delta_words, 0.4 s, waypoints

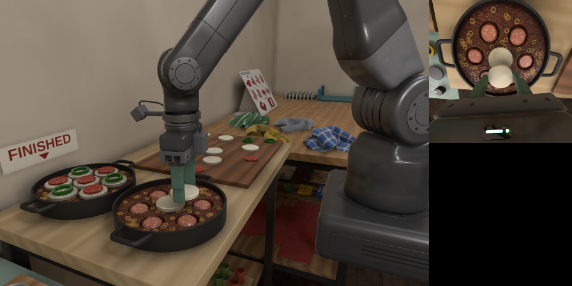R -60 246 517, 0 100 1, 22 -1 97, 57. Base. Camera 320, 0 29 96, 100 1 0

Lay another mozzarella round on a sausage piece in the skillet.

R right 8 down 12 near 41 tipaway 0 close 1 B500500500
